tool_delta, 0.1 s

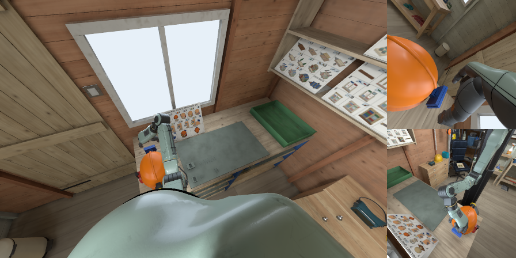R -301 760 474, -10 97 23, -92 0 -39, 63, tips 19 0 149, 20 112 150, 8 52 90, -13 48 80. Base. Head -36 52. Camera 1027, 0 78 62, 100 0 0

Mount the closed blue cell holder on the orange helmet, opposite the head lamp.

R512476459500501500499t500500500i500500500m500500500r500501500 B500500500 E501500
